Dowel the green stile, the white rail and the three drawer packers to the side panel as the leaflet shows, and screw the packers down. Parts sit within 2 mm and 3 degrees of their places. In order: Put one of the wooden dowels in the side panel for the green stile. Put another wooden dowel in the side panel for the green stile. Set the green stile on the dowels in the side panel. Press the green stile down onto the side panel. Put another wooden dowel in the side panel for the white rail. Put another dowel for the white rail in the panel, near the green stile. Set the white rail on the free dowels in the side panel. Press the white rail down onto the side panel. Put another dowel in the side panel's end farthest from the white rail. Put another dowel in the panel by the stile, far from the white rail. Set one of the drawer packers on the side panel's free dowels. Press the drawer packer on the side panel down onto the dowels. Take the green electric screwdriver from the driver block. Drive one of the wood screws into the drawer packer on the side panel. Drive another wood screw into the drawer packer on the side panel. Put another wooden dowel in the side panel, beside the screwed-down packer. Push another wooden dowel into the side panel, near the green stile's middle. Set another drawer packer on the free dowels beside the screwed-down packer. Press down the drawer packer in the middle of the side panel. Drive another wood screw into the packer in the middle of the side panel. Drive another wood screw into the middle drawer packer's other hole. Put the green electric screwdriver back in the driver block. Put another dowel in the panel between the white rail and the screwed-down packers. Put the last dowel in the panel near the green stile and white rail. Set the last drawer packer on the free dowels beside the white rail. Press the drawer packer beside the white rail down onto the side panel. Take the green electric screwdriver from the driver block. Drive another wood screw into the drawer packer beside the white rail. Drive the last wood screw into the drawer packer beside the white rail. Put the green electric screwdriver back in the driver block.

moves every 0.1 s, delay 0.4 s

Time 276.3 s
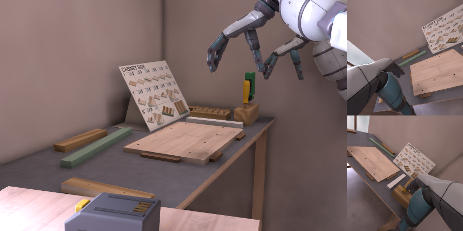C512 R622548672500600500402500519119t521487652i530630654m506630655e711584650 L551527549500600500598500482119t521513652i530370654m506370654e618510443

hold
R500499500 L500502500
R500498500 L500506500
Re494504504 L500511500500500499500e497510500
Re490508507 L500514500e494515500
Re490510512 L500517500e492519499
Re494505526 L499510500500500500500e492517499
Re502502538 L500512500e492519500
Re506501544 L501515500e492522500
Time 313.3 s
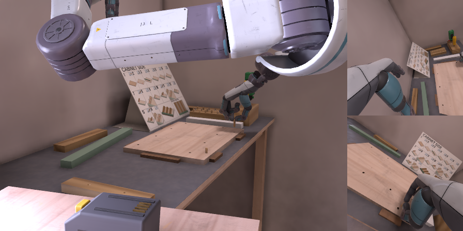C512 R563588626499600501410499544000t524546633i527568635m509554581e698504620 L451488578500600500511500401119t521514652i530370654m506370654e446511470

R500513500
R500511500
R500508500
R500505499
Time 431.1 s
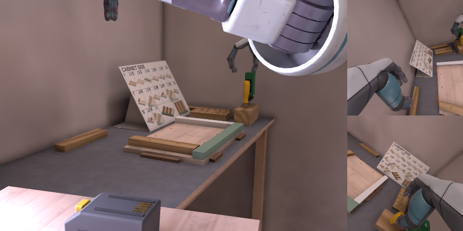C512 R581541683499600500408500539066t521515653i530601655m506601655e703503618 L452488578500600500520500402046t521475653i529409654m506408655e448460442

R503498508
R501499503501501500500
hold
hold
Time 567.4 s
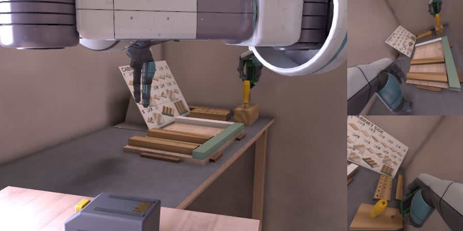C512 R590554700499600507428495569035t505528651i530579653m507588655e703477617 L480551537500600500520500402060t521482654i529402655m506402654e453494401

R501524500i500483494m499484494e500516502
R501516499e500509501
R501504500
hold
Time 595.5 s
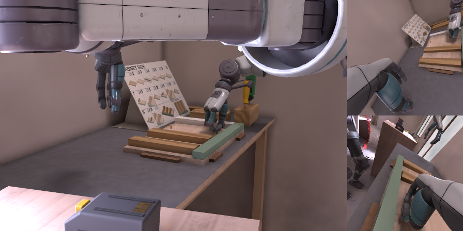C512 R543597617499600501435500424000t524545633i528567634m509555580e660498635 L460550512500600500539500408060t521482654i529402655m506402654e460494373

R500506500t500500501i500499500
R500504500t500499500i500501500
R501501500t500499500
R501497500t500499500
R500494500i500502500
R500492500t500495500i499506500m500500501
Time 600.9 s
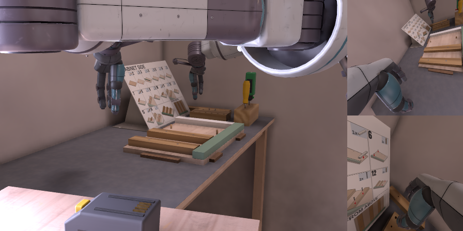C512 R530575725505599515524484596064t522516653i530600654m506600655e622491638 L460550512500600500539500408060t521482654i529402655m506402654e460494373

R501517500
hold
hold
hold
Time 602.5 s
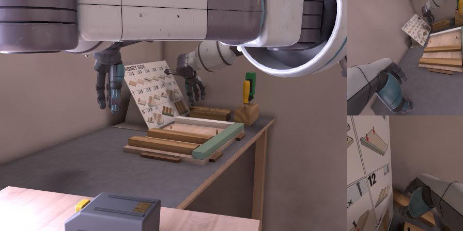C512 R528587734509598519545479587058t524542654i530612656m505630654e600503634 L460550512500600500539500408060t521482654i529402655m506402654e460494373

Ri500508498
R501501500i500508498
R503505500
R505510501
R504514502
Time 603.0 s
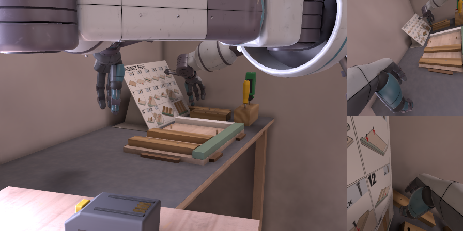C512 R528587734509598519545479587063t524543654i530622656m505630654e600503634 L460550512500600500539500408060t521482654i529402655m506402654e460494373

R502515503
R501514503500499500500
R501512502
R501508502
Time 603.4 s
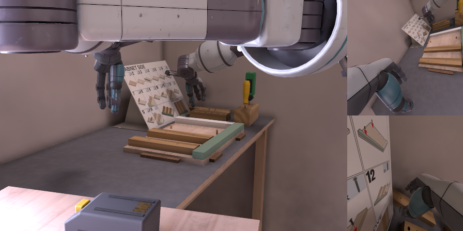C512 R529589734509598519544479587067t524543654i530629654m505630654e600504634 L460550512500600500539500408060t521482654i529402655m506402654e460494373

R500506500
R500504500
R499503500
hold
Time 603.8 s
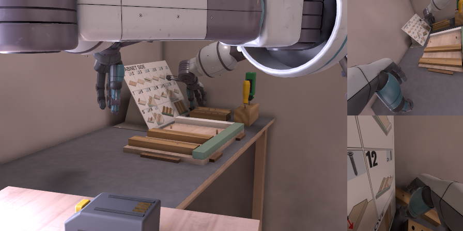C512 R530595735509598518544479587067t524543654i530629654m505630654e599507634 L460551512500600500539500408060t521482654i529402655m506402654e460494373

hold
hold
R501501500499501501500
R501502500498501501500
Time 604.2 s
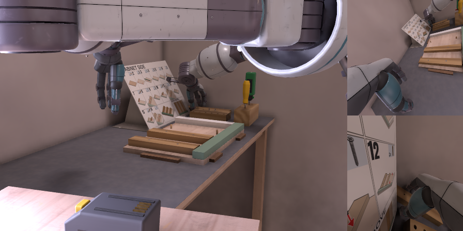C512 R530597736509598519544479587067t524543654i530629654m505630654e598509633 L460550512500600500539500408060t521482654i529402655m506402654e460494373

R500502500498500501500
R499501499
R498501497499500501500t501501499m501500501
R497500496t500500499i500497501m501499501
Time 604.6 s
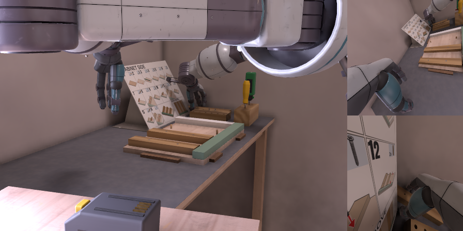C512 R530597735508598518545480587067t524543654i530629654m505630654e598509633 L460550512500600500539500408060t521482654i529402655m506402654e460494373

R497500495t501501499i500494502m501498501
R498500496i500492503m501497501e499495500
R499501496i500492502m500498499
R498500497t500499500i500496501m499500499
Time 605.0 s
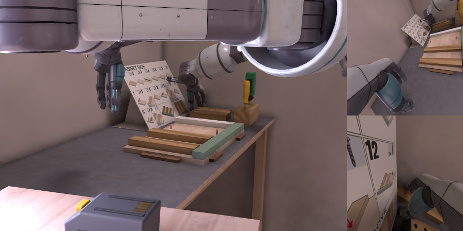C512 R530598735507598516545482588067t524544653i530630653m506632655e599509633 L460550512500600500539500408060t521482654i529402655m506402654e460494373

Ri501505498
R499500499t500499501i501512496
Ri500511497m500501500
Ri500511496
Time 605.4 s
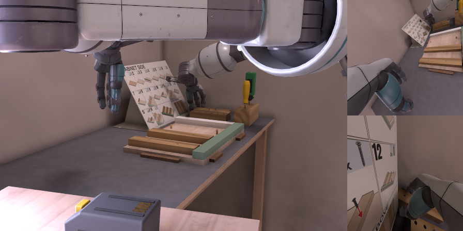C512 R529598733507598516545482588060t525544652i530620656m507629655e598508633 L460550512500600500539500408060t521482654i529402655m506402654e460494373

Ri500505498
hold
R501500501499500500500t497499500i500492502m500496500
R501501502498499501500t497500500i500489502m500495500
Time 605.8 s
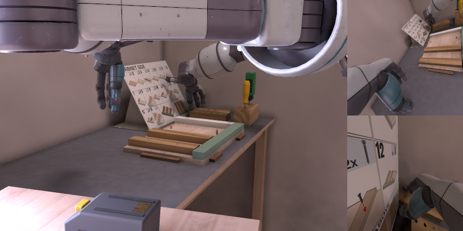C512 R529598733507598516545483588066t525543653i530628654m506630654e599508634 L460551512500600500539500408060t521482654i529402655m506402654e460494373

R502501503497499501500i500491501m500495500
R503501504495499502500i500494500m500495500
R502502504495500502500i500495500m500495500
R502502503496500502500t499501500i500495500m500495500
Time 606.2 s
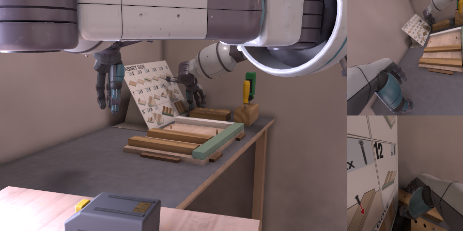C512 R529598733507599515545483588064t523543653i530626654m506628654e599508633 L460550512500600500539500408060t521482654i529402655m506402654e460494373

R500502502497500502500t499496500i500495500m500495500
Ri500495500m500495500
Rt500496500i500495500m500495500
R500501500t500495500i500494500m500495500
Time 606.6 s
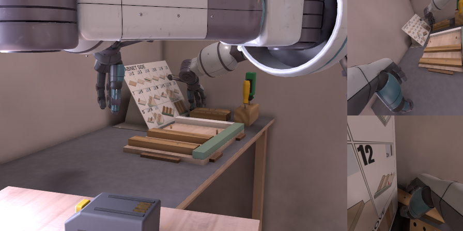C512 R530598734504600509544490589056t522543653i530617655m506621654e599508633 L460550512500600500539500408060t521482654i529402655m506402654e460494373

Rt500494500i500499500m500495500
Rt500494500m500495500
Rt500492501i500499500m499500500
Rt501502499i500493500m500498500
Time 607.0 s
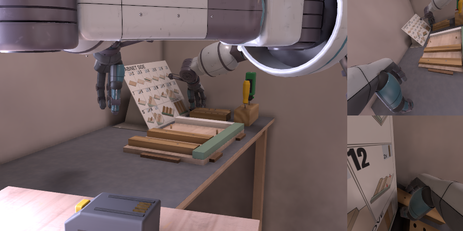C512 R530598734503600507544493589051t521541653i530611654m506615654e599509633 L460551512500600500539500408060t521482654i529402655m506402654e460494373

Rt502515496i500485500m500493500
Rt503527490i499478499m500489499
Rt503526490i499478498m500490499
Rt503527490i499477498m500490499
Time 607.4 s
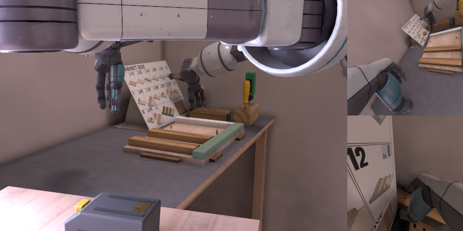C512 R530598734503600507544493589054t522537653i530610654m506613654e599509633 L460550512500600500539500408060t521482654i529402655m506402654e460494373

Ri500477498
hold
hold
R500499501500502500500
R501497503500504500500
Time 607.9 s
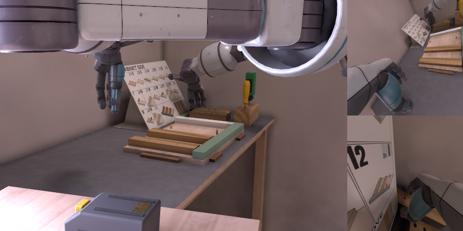C512 R530599734503600507544492589045t522542651i529605655m505608654e599509633 L460550512500600500539500408060t521482654i529402655m506402654e460494373

R501493504500505500500
R502488503500505500500
R503482502
R504476500500502499500
R509468495
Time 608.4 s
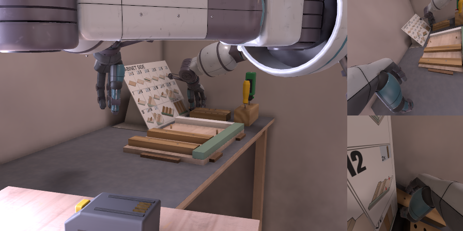C512 R530598735503600507548493588045t522541652i530605655m506608654e598509633 L460551512500600500539500408060t521482654i529402655m506402654e460494373

R513463489e531471510
R516458484e539467510
R513459477499498499500e538470508
R505466466499495499500e539474505
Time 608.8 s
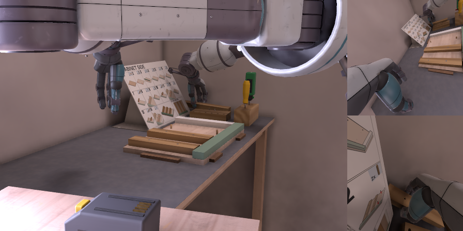C512 R531590736503600507552493585045t522541652i530605655m506608654e598506633 L460550512500600500539500408060t521482654i529402655m506402654e460494373

R497473457499491500500e536477504
R495487458499483500500e538486503
R498498465499475499500e543492501
R501505468498471499500e544496500
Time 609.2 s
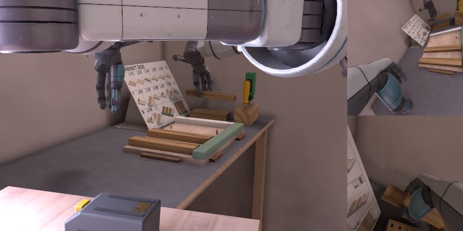C512 R537574728504600507550492586045t522541652i530605655m506608654e613494637 L460551512500600500539500408060t521482654i529402655m506402654e460494373

R501505468498470500500e545497498
R501505467498469500500e543500497
R500503468499469501500e540500496
R500505467499469501500e538503495
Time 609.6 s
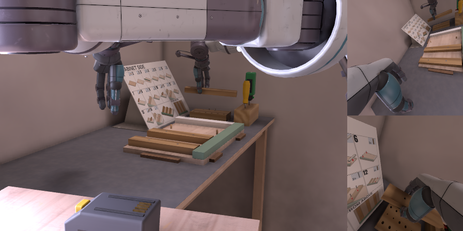C512 R535569712502600509525491596045t522541652i530605655m506608654e629488639 L460551512500600500539500408060t521482654i529402655m506402654e460494373

R500505467499469501500e536503494
R500504468499469500500e534502493
R501504468499469500500e530501493
R500504468499469501500e527500493
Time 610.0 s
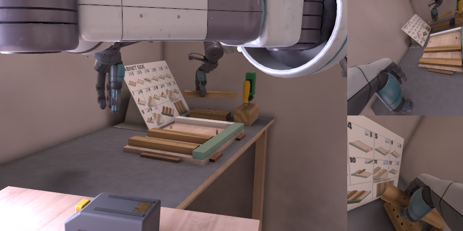C512 R535571699499600508482492598045t522541652i530605655m506608654e647487638 L460551512500600500539500408060t521482654i529402655m506402654e460494373

R500504468499469501500e522501494
R500504468499469501500e517501495
R500504468499469501500e513499496
R500503469499469501500
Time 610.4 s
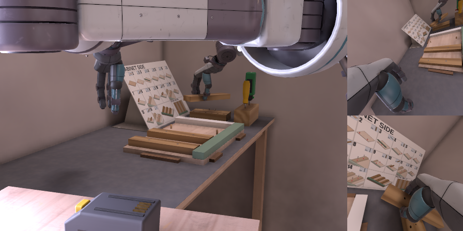C512 R535573685497600507441493581045t522541652i530605655m506608654e660488635 L460550512500600500539500408060t521482654i529402655m506402654e460494373

R500503469499469500500
R499503469499470500500
R499504469499470501500
R499505469499470501500
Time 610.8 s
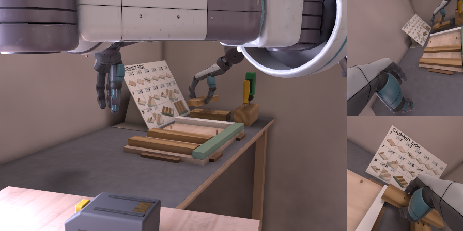C512 R535575672494600504413493548045t522541652i530605655m506608654e667488633 L460551512500600500539500408060t521482654i529402655m506402654e460494373

R499504469499470500500e494509502
R499503469499469500500e491508503
R499503469499469500500e488509504
R499505468499469500500e484511505
